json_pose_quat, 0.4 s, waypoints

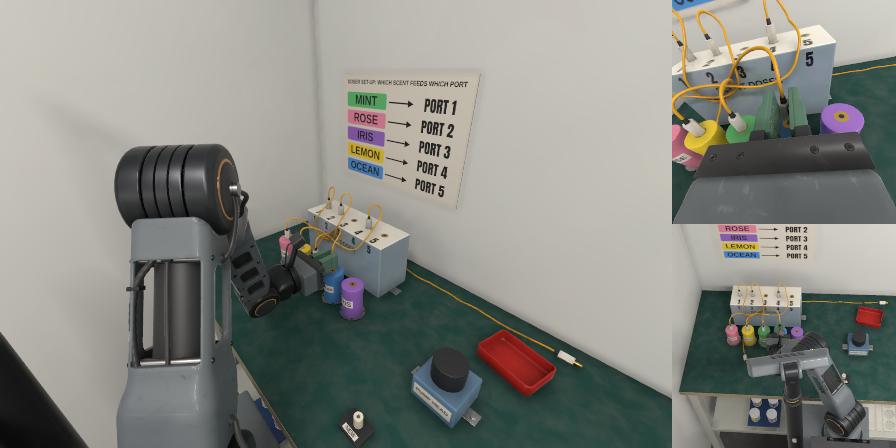R 447 269 123, 100 1 -1, 1 -100 0, 14. Base. Camera 94 -205 530, 55 69 -47, 78 -63 -2
{"arm": {"position": [0.447, 0.269, 0.123], "rotation": [0.005, -0.709, -0.003, -0.705], "gripper": 0.014}, "base": [0.000, 0.000, 0.000]}

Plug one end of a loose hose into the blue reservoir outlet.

{"arm": {"position": [0.447, 0.269, 0.115], "gripper": 0.000}}
